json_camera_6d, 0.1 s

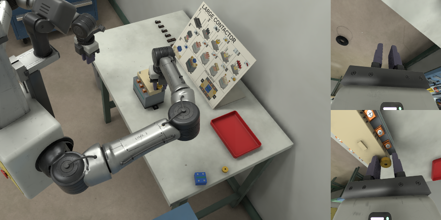R -25 -107 1391, -9 57 81, 98 -9 17, 31. L -326 -221 1380, -9 58 81, 74 58 -34, 18. Base. Camera 1188, 9 -58 -81
{"right": {"position": [-0.025, -0.107, 1.391], "rotation": [-0.169, -0.814, 0.555, 0.981, -0.087, 0.172], "gripper": 0.031}, "left": {"position": [-0.326, -0.221, 1.380], "rotation": [0.670, -0.564, 0.484, 0.737, 0.584, -0.340], "gripper": 0.018}, "base": [0.000, 0.000, 0.000]}

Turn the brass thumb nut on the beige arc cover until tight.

{"right": {"position": [-0.025, -0.107, 1.391], "rotation": [-0.638, -0.662, 0.393, 0.764, -0.480, 0.431], "gripper": 0.031}, "left": {"position": [-0.326, -0.221, 1.380], "rotation": [0.670, -0.564, 0.483, 0.737, 0.583, -0.340], "gripper": 0.018}, "base": [0.000, 0.000, 0.000]}
